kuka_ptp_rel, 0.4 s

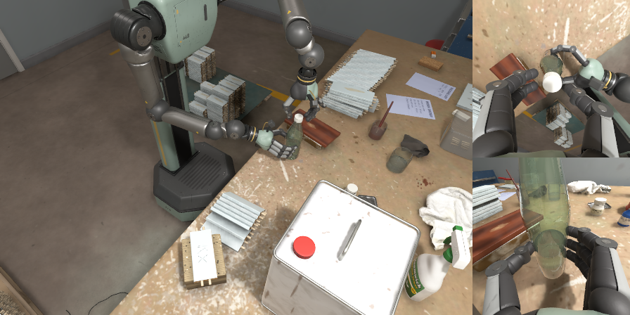R joints -3 -2 -7 102 -24 -25 91, 621 -29 68, 83 49 -27, 51 -86 0, 47, tips 0 -34 144, 23 31 146, 0 30 146, -23 30 146. L joints 113 -6 -124 61 -69 37 -159, 622 -18 218, 0 0 -100, -72 -69 -1, 43, tips 0 31 145, 23 -29 146, 0 -29 146, -23 -101 130. Torso joints 761. Camera 910 -822 938, -37 53 -76, 81 58 1

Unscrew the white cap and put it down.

R: GRIP(32.6)
L: PTP_REL {A1 -0.02, A2 0.38, A3 0.21, A4 0.63, A5 0.07, A6 -0.40, A7 0.24}
L: GRIP(31.8)
L: SET_thumb({thumb_x 0.0, thumb_y -6.5, thumb_z 0.0})
L: SET_index({index_x 0.0, index_y 6.0, index_z -0.1})
L: SET_middle({middle_x 0.0, middle_y 5.7, middle_z -0.1})
